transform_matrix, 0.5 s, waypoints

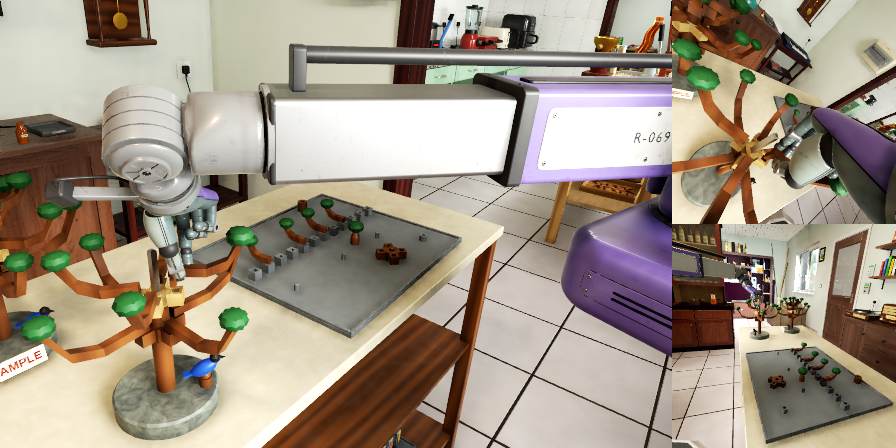R 409 589 216, 1 -10 -100, 90 -43 5, 7, tips 15 37 122, 23 60 122, 7 59 122, -8 29 64, -17 31 57. Base. Camera -132 765 531, 72 -55 -42, -59 -81 5
matrix: 0.432 0.902 0.006 0.409 0.898 -0.429 -0.097 0.589 -0.085 0.047 -0.995 0.216; gripper: 0.007; thumb: 0.015 0.037 0.122; index: 0.023 0.060 0.122; middle: 0.007 0.059 0.122; ring: -0.008 0.029 0.064; little: -0.017 0.031 0.057
base: 0.000 0.000 0.000

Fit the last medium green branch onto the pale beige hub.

matrix: 0.429 0.903 0.004 0.410 0.899 -0.427 -0.097 0.588 -0.086 0.045 -0.995 0.216; gripper: 0.000; thumb: 0.016 0.052 0.115; index: 0.022 0.054 0.121; middle: 0.006 0.049 0.118; ring: -0.008 0.029 0.063; little: -0.016 0.031 0.058
